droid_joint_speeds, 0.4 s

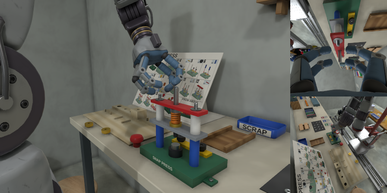R joints -29 15 122 -32 68 53, 664 65 1003, -3 -59 -81, 100 -7 1, 32, tips 19 -24 131, 18 24 131, -18 23 130, -18 -24 130. Torso joints 374. Camera 325 -316 1104, 57 79 -22, 81 -59 -2

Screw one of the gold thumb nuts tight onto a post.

[0.00, -0.01, 0.00, 0.00, 0.01, -0.01, 0.70, 0.000, -0.015, 0.015, 0.000, 0.011, 0.015, 0.000, 0.016, 0.016, 0.000, -0.016, 0.016, 0.000]
